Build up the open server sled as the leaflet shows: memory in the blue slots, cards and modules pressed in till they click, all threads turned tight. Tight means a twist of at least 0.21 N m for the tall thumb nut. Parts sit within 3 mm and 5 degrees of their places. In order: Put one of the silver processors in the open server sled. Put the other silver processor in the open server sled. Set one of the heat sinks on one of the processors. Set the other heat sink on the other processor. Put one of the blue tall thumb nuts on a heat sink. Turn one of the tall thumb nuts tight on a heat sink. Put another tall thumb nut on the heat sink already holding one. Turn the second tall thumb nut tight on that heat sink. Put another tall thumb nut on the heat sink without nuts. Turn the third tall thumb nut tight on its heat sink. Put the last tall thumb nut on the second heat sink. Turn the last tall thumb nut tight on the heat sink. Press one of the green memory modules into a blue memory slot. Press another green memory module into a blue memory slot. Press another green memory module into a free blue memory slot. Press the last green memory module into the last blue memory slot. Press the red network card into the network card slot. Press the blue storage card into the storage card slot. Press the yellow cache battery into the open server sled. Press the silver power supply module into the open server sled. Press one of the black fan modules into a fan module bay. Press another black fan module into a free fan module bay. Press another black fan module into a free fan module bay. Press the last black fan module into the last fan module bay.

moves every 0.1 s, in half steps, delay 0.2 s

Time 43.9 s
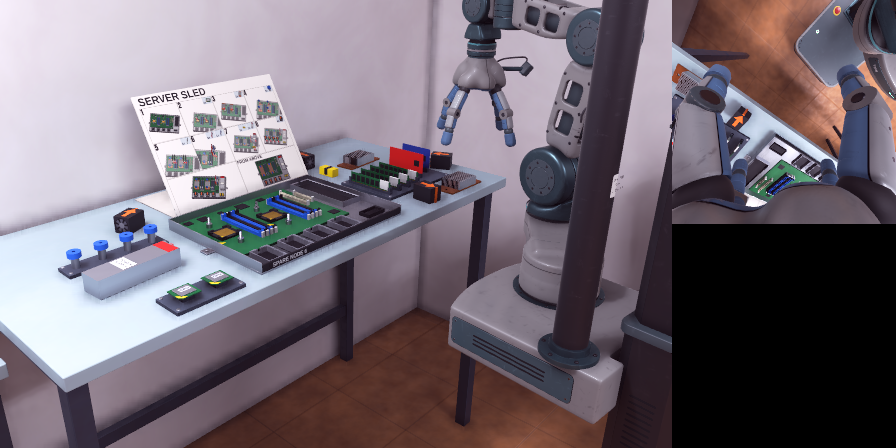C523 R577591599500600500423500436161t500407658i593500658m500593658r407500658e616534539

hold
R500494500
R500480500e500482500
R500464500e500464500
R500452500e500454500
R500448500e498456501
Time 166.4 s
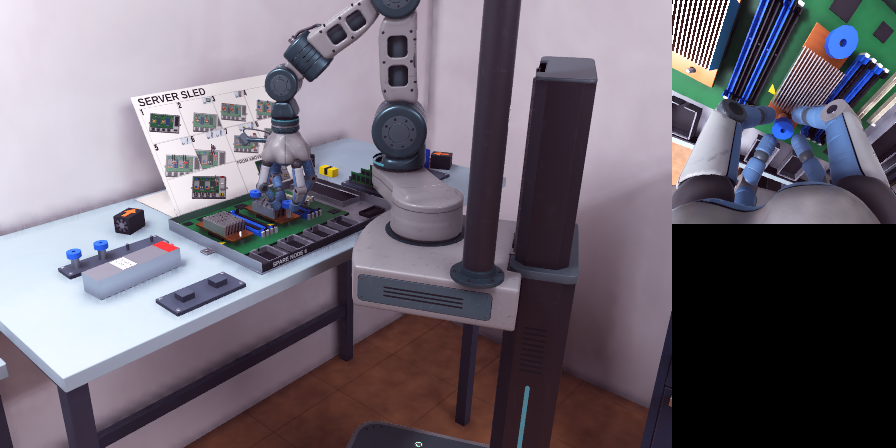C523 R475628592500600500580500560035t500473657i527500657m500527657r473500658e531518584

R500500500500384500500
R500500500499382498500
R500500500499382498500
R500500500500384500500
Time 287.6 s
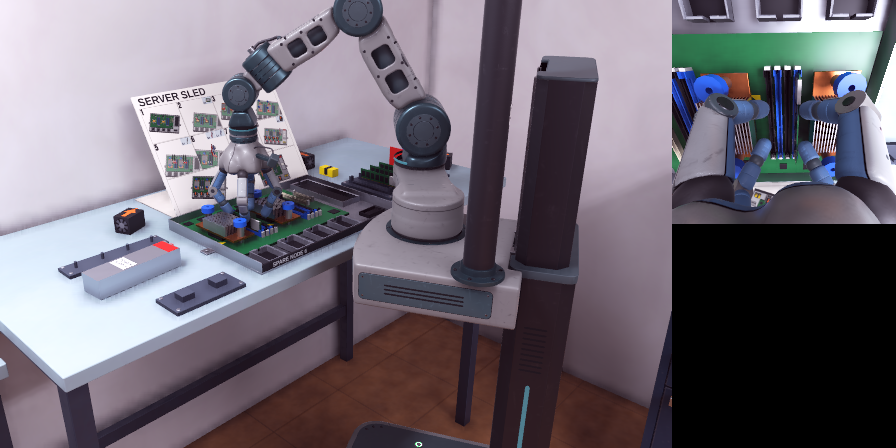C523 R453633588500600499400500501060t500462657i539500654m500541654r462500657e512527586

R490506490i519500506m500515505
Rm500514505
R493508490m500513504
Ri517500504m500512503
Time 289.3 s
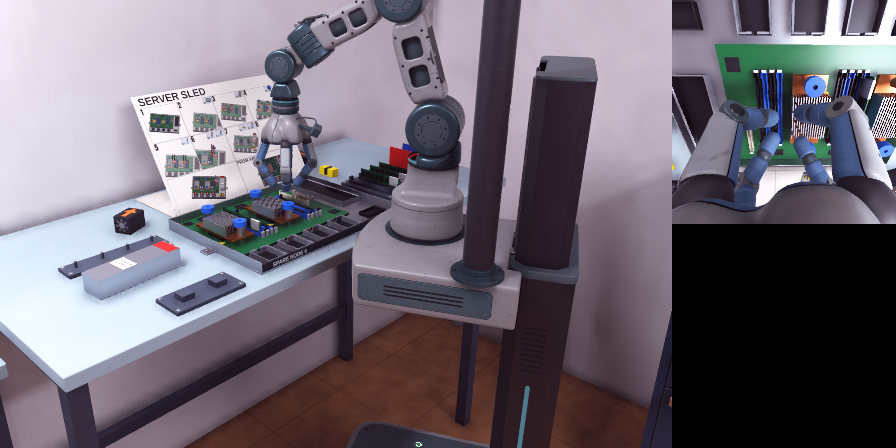C523 R476622609499600499400499499027t500481655i525500654m500526655r484500653e534521590

R592500582t500512494i483500492m500483492r517500491
R595500583t500501501i498500501m500497501r499500501
R592500585502500499500t500506497i489500495m500489495r511500495
R592502585t500513493i478500487m500478487r521500487
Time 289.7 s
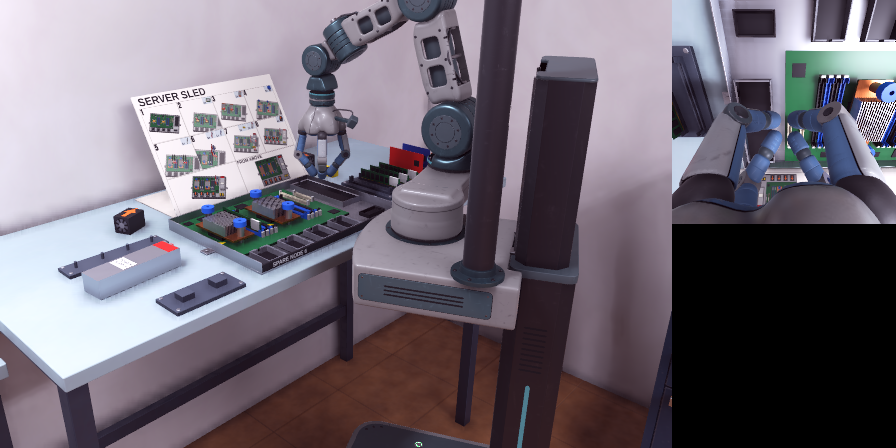C523 R496622627499600499400499499012t500485654i516500654m500516654r488500653e547521591

R593502584t500496502i504500503m500504503r493500503
R593506584
R588512580r489500505
R580520571
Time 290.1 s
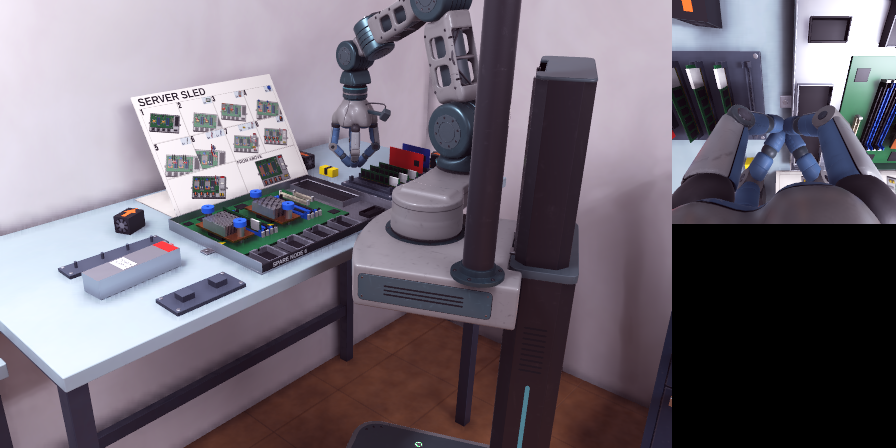C523 R516622644499600499400499499009t500485655i512500653m500514654r489500654e554521594

R555528549
R529532529
R510524510
hold
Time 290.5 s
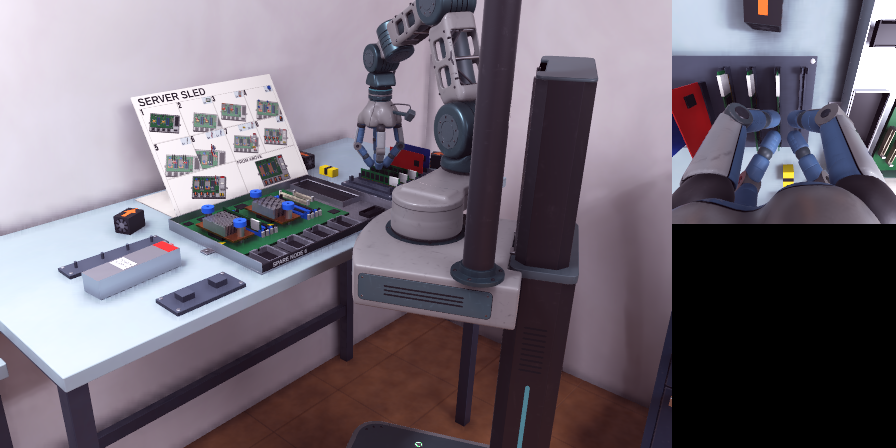C523 R530627657499600499400499499020t500480657i519500657m500519657r481500657e557524601

hold
hold
hold
R500508500
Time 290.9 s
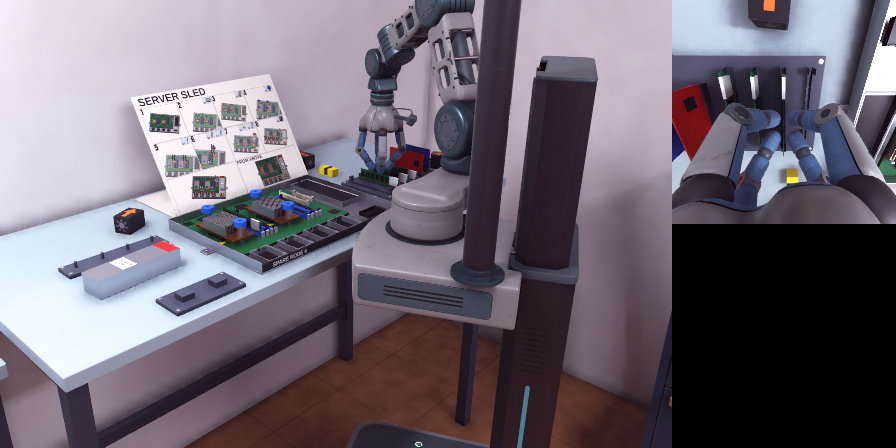C523 R531629658500600500400500499020t500480657i519500657m500519657r481500657e557525603

R500516500
R500520500
R500518500502500499500
R500512500
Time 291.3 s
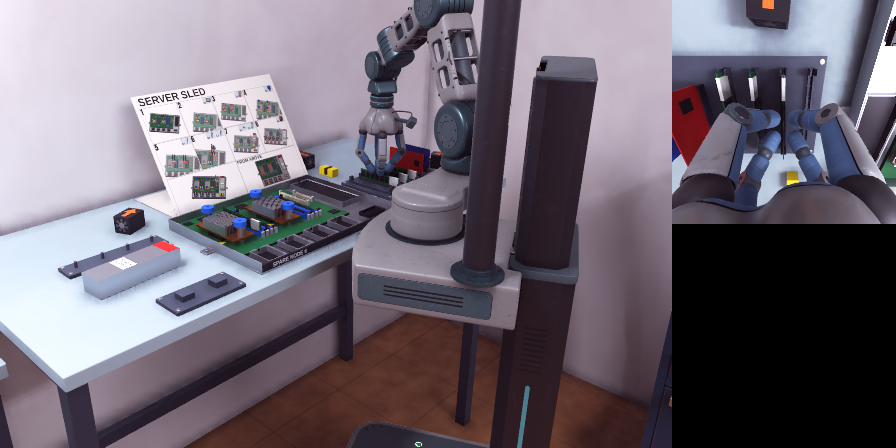C523 R531631658500600500400500499020t500480657i519500657m500519657r481500657e557525604

R500506500
hold
hold
R500500500t500504500i495500500m500495500r505500500
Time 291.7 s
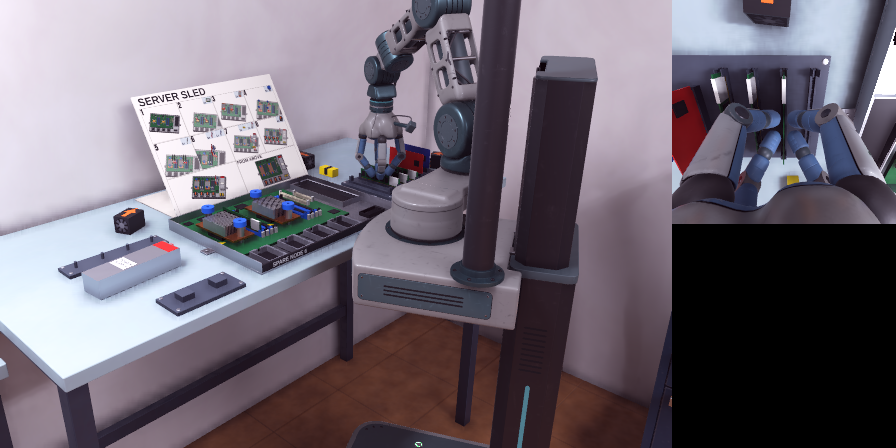C523 R531633658500600500400500499020t500480657i519500657m500519657r481500657e556526605

hold
Rt500505500i495500500m500495500
Rt500505500i495500500m500495500r505500500
Rt500505500i495500500m500495500r505500500
Rt500504498i493500497m500493497r507500497
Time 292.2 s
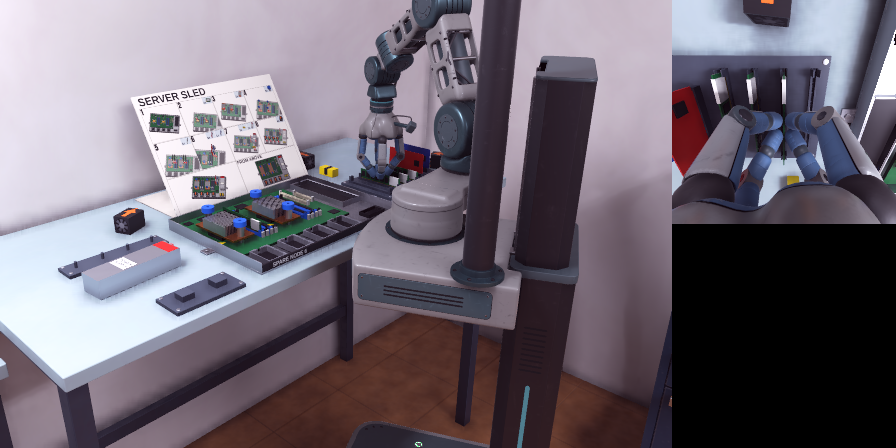C523 R531633658500600500400500499012t500485657i515500658m500515658r485500658e556526605

Rt500512492i480500487m500479487r520500487
Rt500520486i468500476m500468476r531500477
Rt500522485i467500474m500466474r533500475
Rt500520487i468500476m500468475
hold
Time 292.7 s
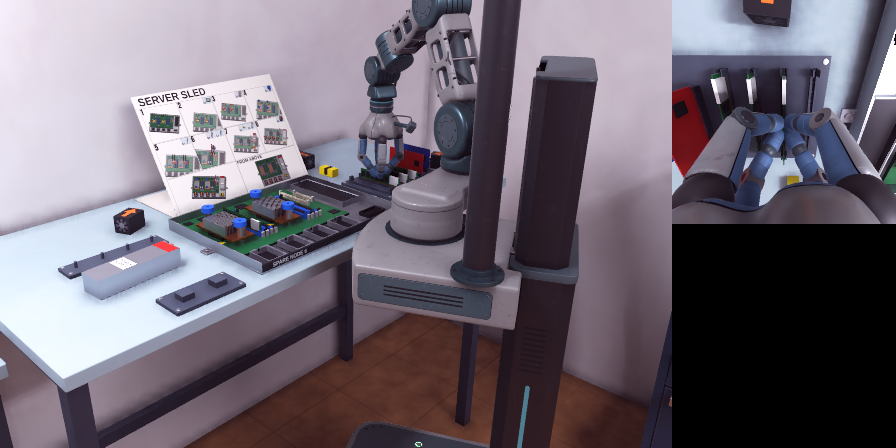C523 R531634658500600500400500499005t500488656i512500657m500512657r488500657e556526605

hold
R499472498e510498486
R494444495
R473424475
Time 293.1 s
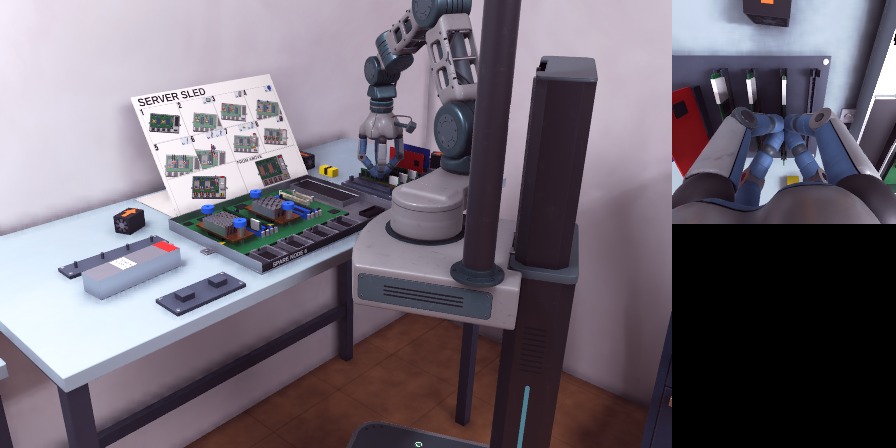C523 R531633658500600500400500499004t500488656i511500656m500511657r488500656e556526605

R447422454
R422438432
R409460419
R402480412
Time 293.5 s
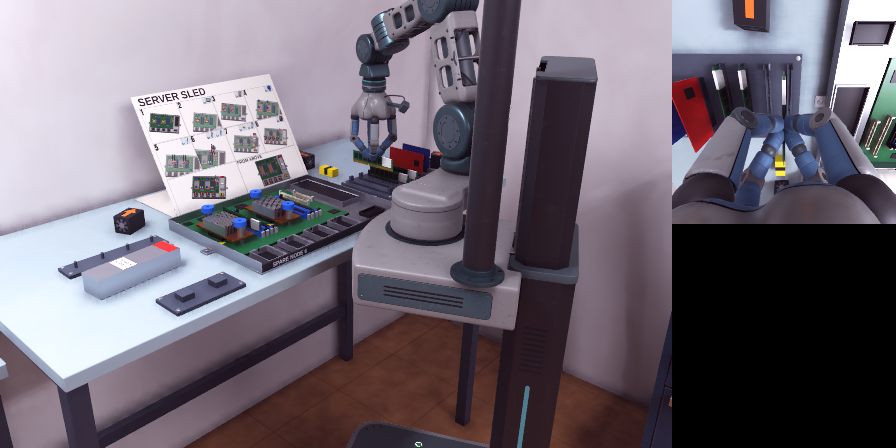C523 R524618651500600501400500499004t500488656i511500656m500511656r488500656e558522597

R399492412
R400498410
R402500412
R402500412
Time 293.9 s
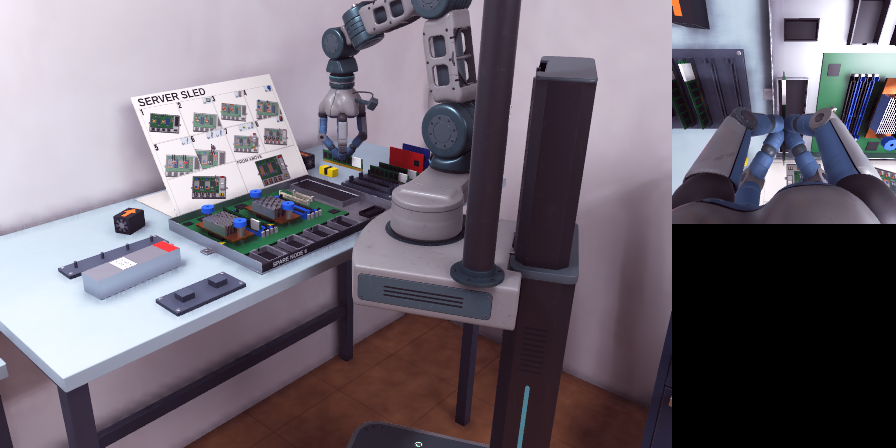C523 R503614633500600501400500499004t500488656i511500656m500511656r488500656e553520590

R400500410
R400502410
R402504412
R403510414500500500500e427514496
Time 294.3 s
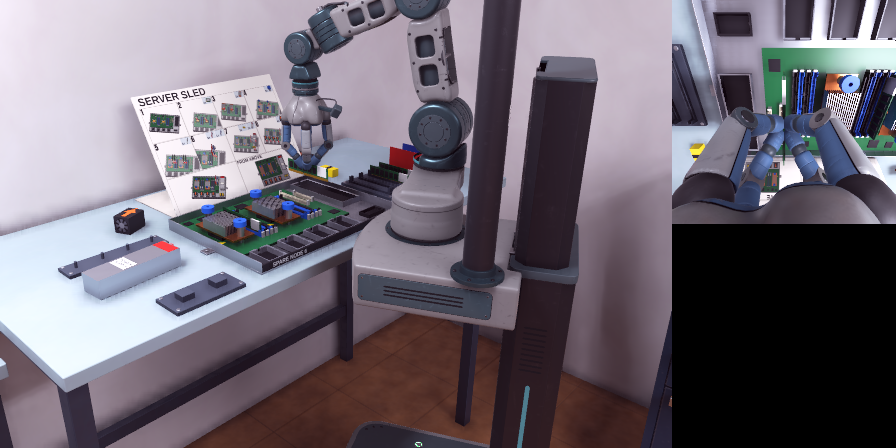C523 R482614615501600501400501499004t500488656i511500656m500511656r488500656e544519589

R403518414
R414536420
R426552434
R453558459
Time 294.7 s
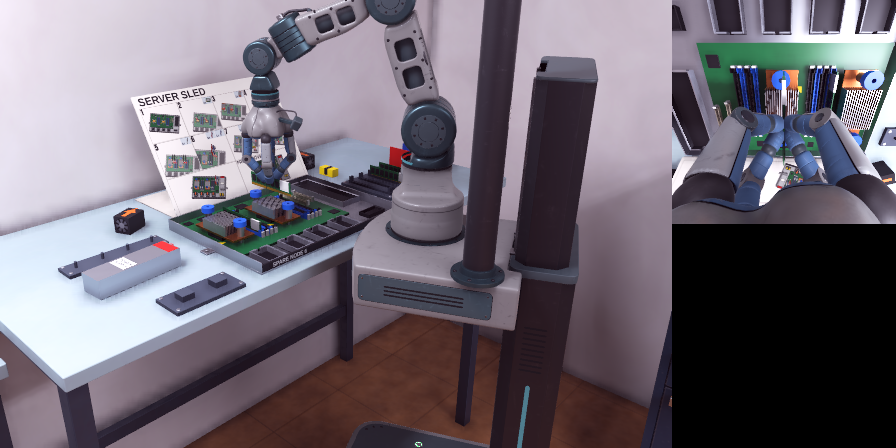C523 R462617597501600501400501499004t500488656i511500656m500511656r488500656e529522588

R480554482
R496534498
hold
hold
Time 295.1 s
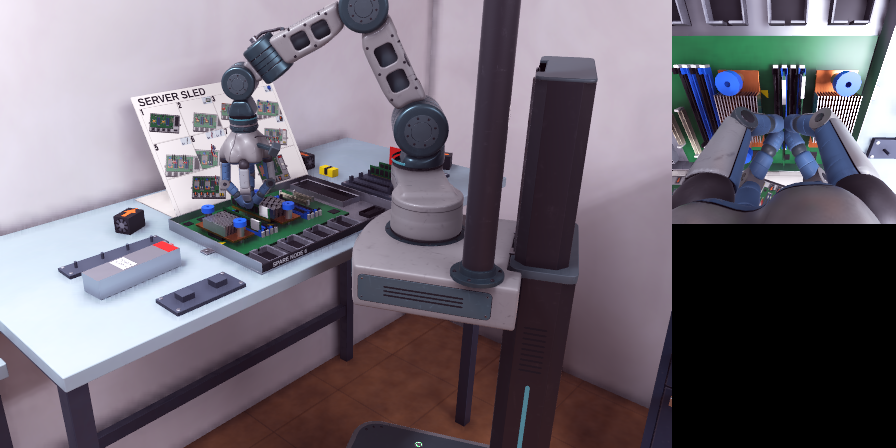C523 R454628589501600501400501499004t500488656i511500656m500511656r488500656e515525586

hold
hold
R500500500
R500504500
R500510500
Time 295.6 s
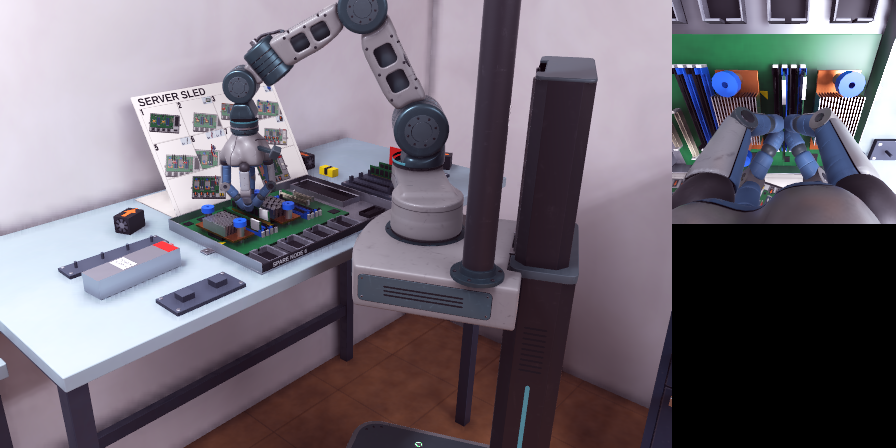C523 R454629590501600501400501499004t500488656i511500656m500511656r488500656e515526586

R500512500
R500510500t500519488m500468475
R502510499501500497500
R502510499
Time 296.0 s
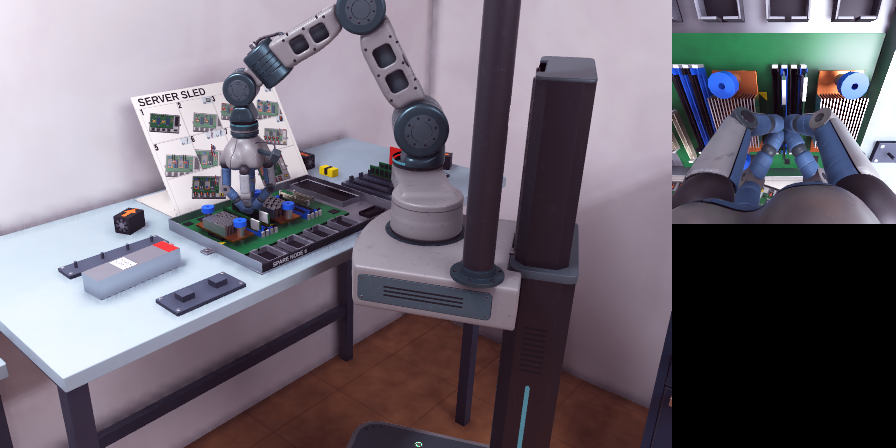C523 R454631590501600501400501499004t500488656i511500656m500511656r488500656e514526586

R499510498500500500500
R500508500
R500506500
hold
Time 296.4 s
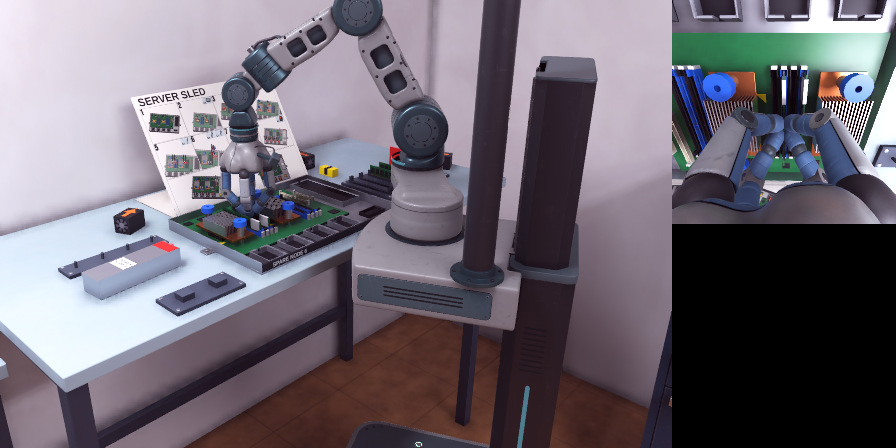C523 R454633589501600501400501499004t500488656i511500656m500511656r488500656e512527586

hold
R500510500t500522485i464500470m500463469r536500469
R500514500t500526481i459500463m500458462r541500462
R501518502t500527481i458500462m500458461r542500462
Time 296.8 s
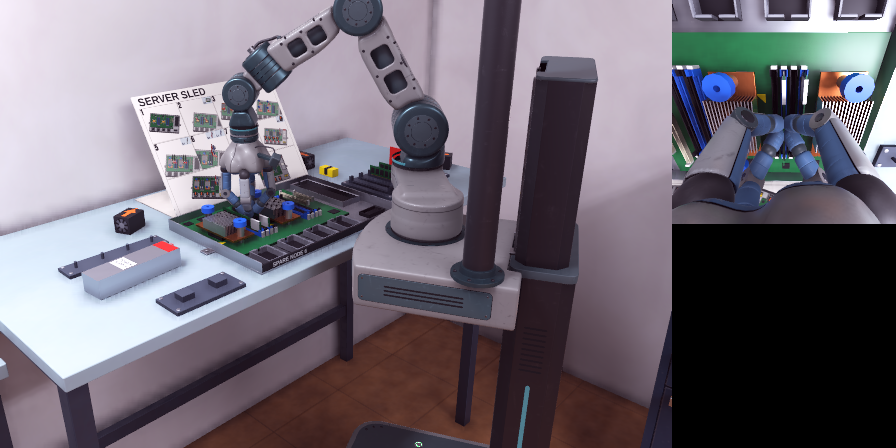C523 R454633590501600501400501499004t500488656i511500656m500511656r488500656e512527586

R503524501r542500462
R503528501t500528479r541500462
R503532501
hold
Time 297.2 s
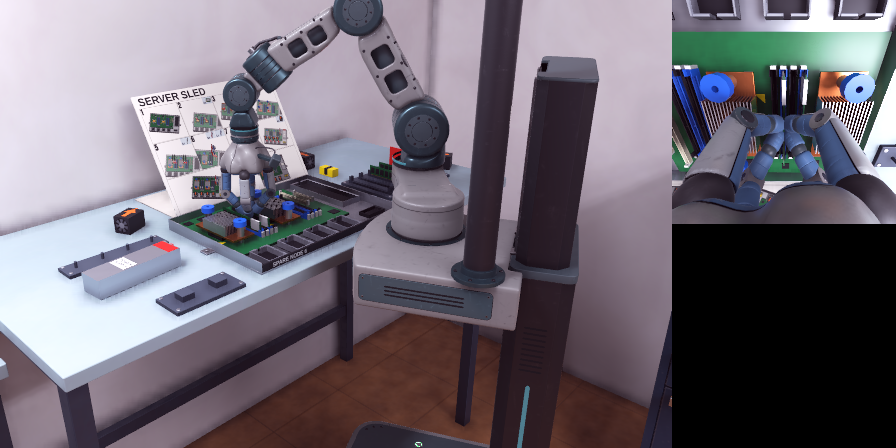C523 R453633589500600501400500499003t500489655i511500656m500511656r489500656e512527586

hold
R500516500
R500504500t500521485i466500473m500466473r533500474
R500502500t500508496i487500493m500487493r513500493
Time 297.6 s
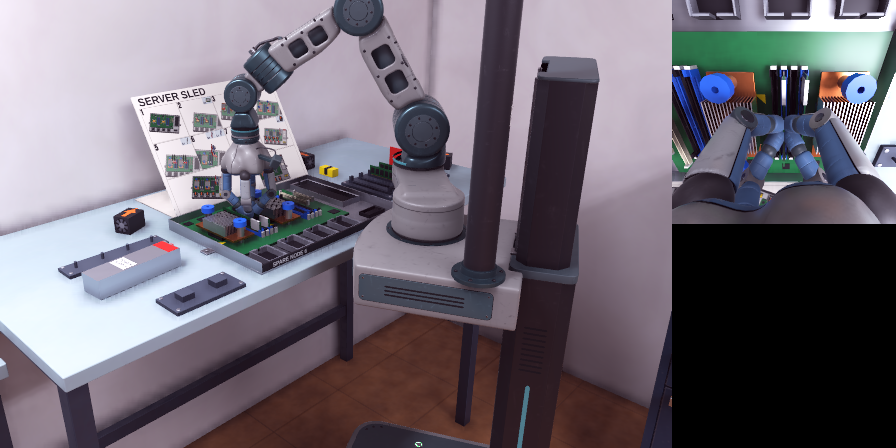C523 R454633590500600501400500499003t500489655i511500656m500511656r489500655e512527586

Rt500499500i501500500m500501500r499500500
R500502500t500499500i502500500m500502500r499500500
hold
Rr500500499
R500498500i499500499m500499499
R504476502
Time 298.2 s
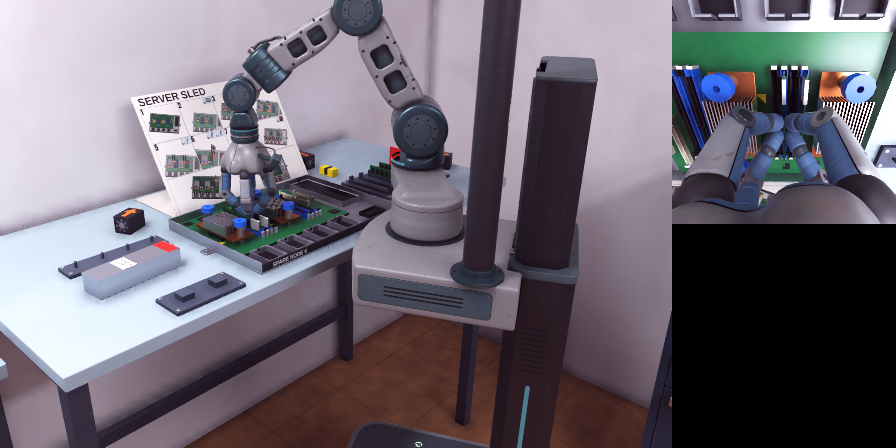C523 R454633590501600501400501499009t500486655i514500656m500514656r486500656e512527586

R512452511t500498499i501500499m500501499r499500499
R543446538
R571460565t500496501i504500501m500504501r496500501
R591476583t500496502i505500501m500505501r496500502
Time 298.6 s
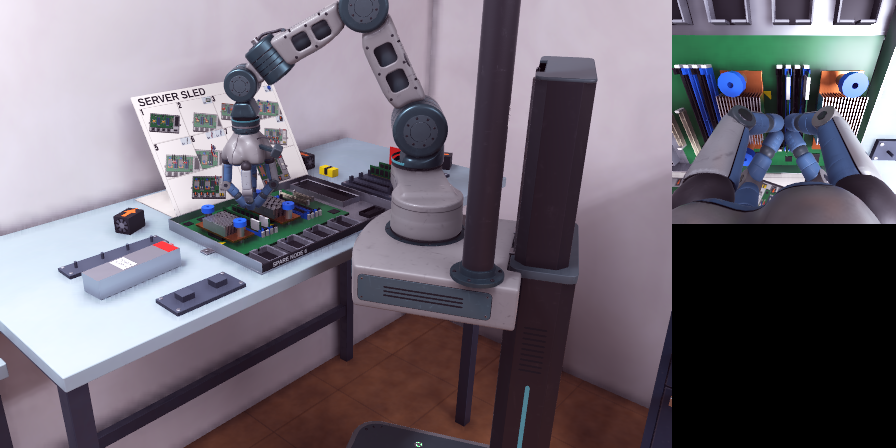C523 R455627591501600501400501499009t500486655i514500655m500514656r486500655e515525586

R597488589i504500502m500504502r496500502
R600494590t500497501i503500501m500503501
R600498590t500498501r498500501
R598500588500500500500
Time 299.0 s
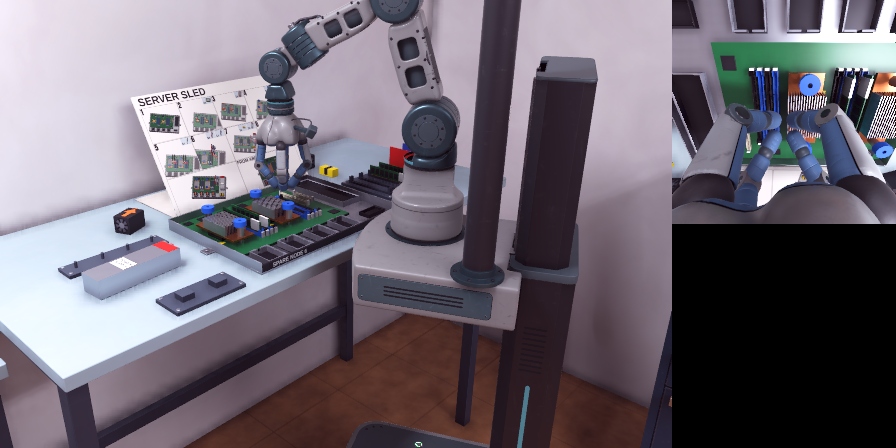C523 R474622608501600501400501499018t500482656i519500657m500519657r482500657e532521589

R597500589e556504511
R598500591
R600500590
R597500589
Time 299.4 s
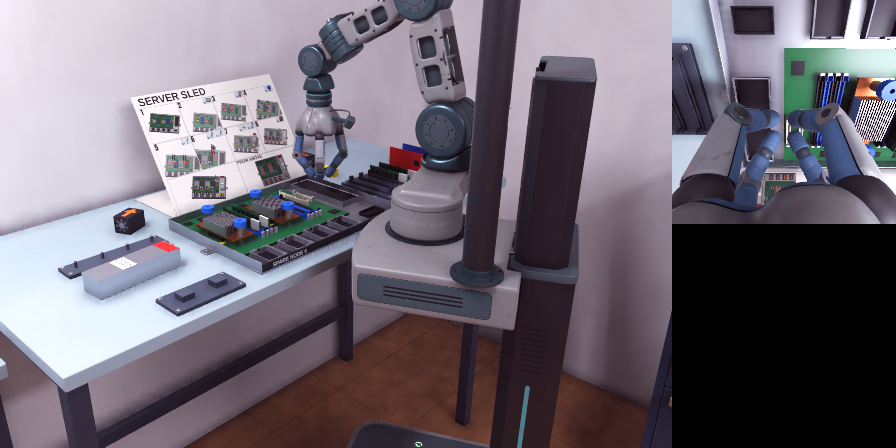C523 R495622627500600500400500499021t500480657i520500657m500520657r481500657e545520591

R597502589
R600502590500500500500
R597504589
R593512584
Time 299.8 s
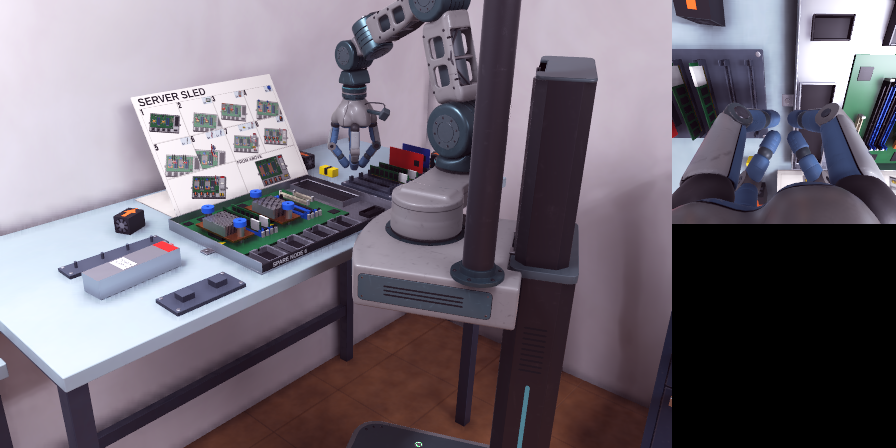C523 R516622645500600500400500499021t500480657i520500657m500520657r481500657e553521595

R586518577
R560528556e516522538
R534534532
R512524511
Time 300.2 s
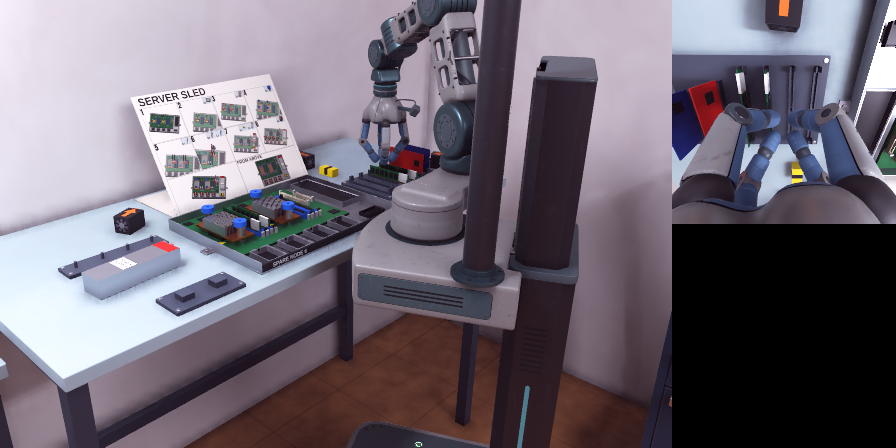C523 R535625662500600499400500499021t500480657i520500657m500520657r481500657e558524603

hold
hold
hold
hold
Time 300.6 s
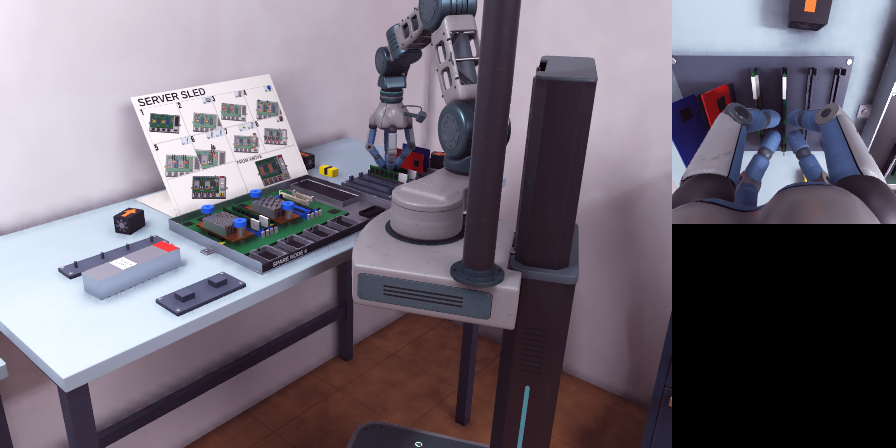C523 R538629664500600500400500499021t500480657i520500657m500520657r481500657e560527606

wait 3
R497500499
hold
hold
R500500500
hold
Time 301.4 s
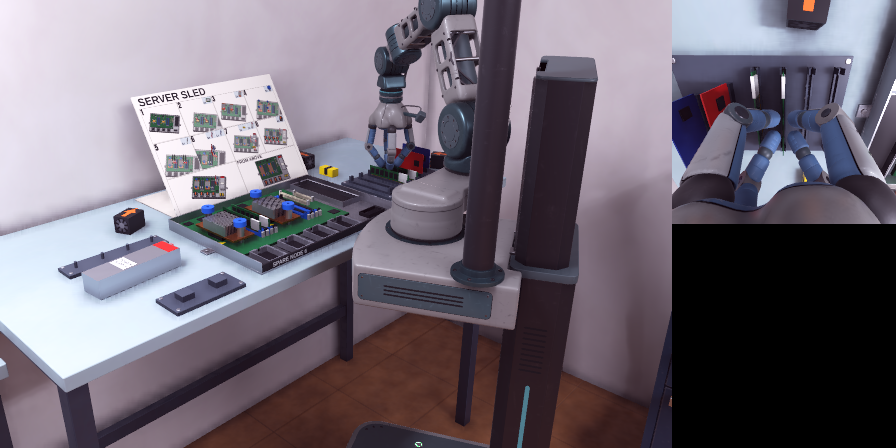C523 R537629664500600500400500499021t500480657i520500657m500520657r481500657e559527606

R500504500
R501514502
R503520501
R502520499
R500514500500502500500
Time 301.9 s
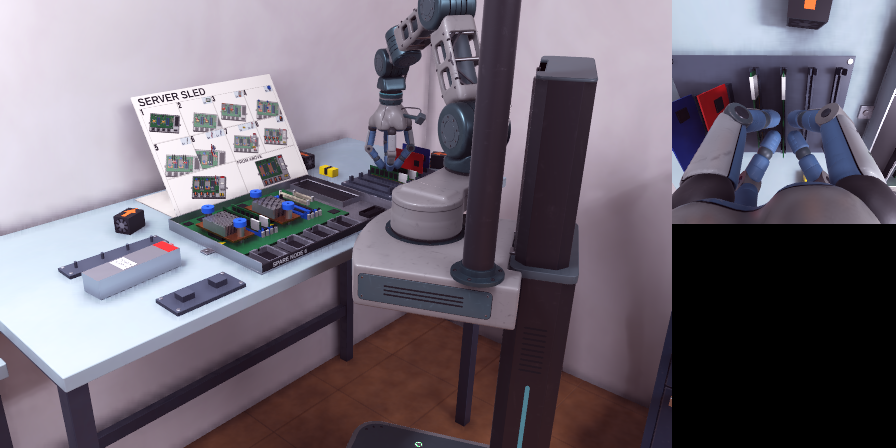C523 R538631664500600500400500499021t500480657i520500657m500520657r481500657e559527607

R500510500
hold
hold
Rt500504500i496500500m500496500r505500500
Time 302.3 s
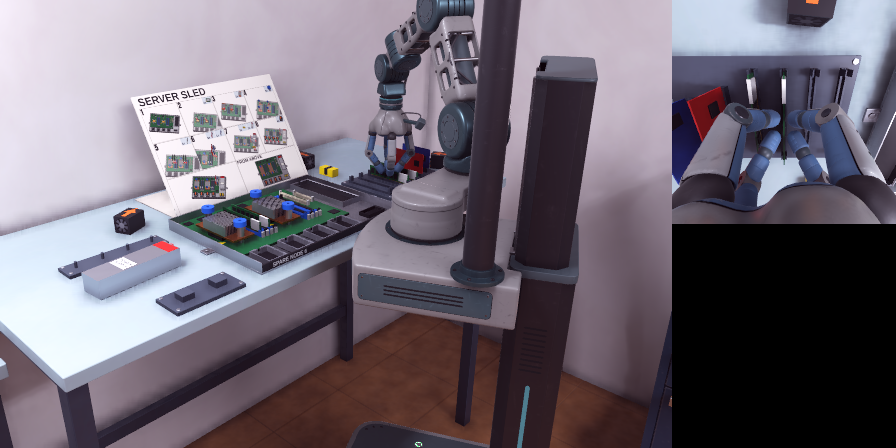C523 R538634664500600500400500499021t500480657i520500657m500520657r481500657e559528608

hold
Rt500505500i496500500m500495500r505500500
Rt500505500i496500500m500495500r505500500
Rt500505500i496500500m500495500r505500500
Rt500501500i498500500m500501500r500500499
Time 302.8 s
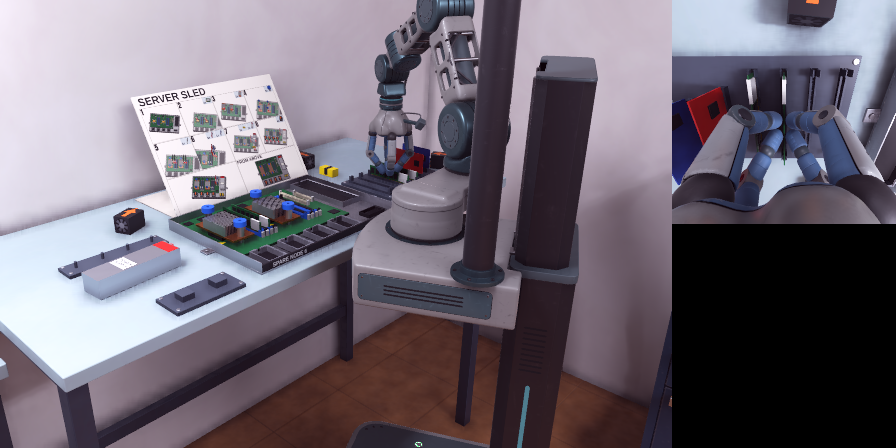C523 R538633664500600500400500499014t500484657i516500657m500516657r485500658e559528608

Rt500508495i487500493m500486492r514500492
Rt500516489i474500483m500473482r527500482
Rt500523485i466500475m500465474r535500474
Rt500521486i468500476r533500475
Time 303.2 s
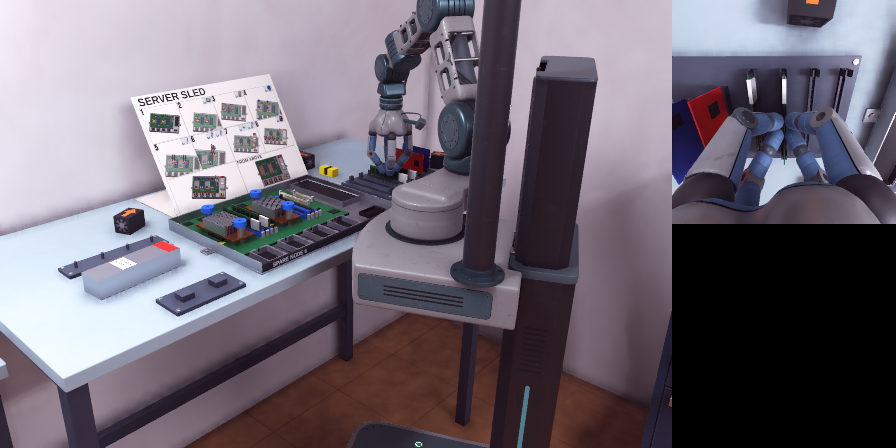C523 R538633664500600500400500499009t500487657i514500657m500515657r487500657e559528608

Rt500520487m500468476r532500476
hold
hold
R494476495
R484456487
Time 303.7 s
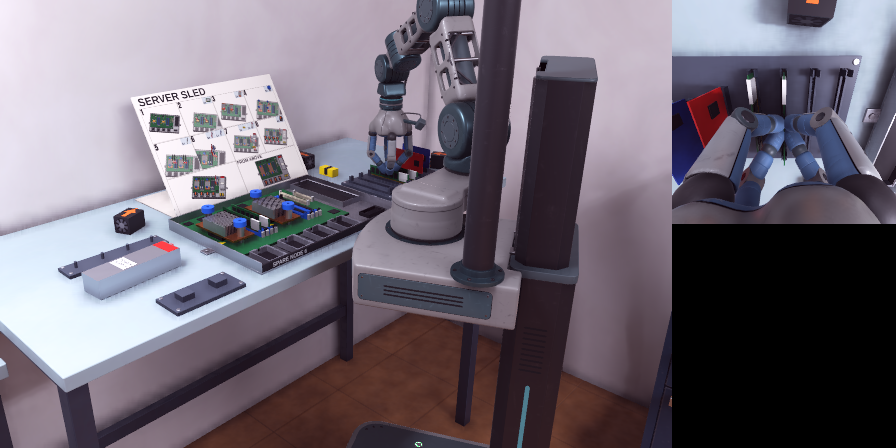C523 R538634664500600500400500499005t500489656i512500656m500512656r489500656e559528608

R453454459
R425470435
R407482420
R404492415
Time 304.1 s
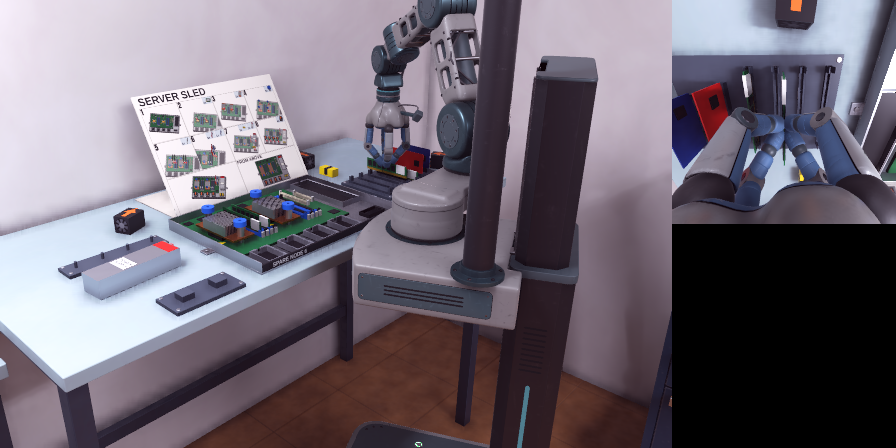C523 R534627661500600500400500499005t500489655i512500656m500512656r489500656e558525604

R401496415
R401498415
R401500415
R401500415e462502487
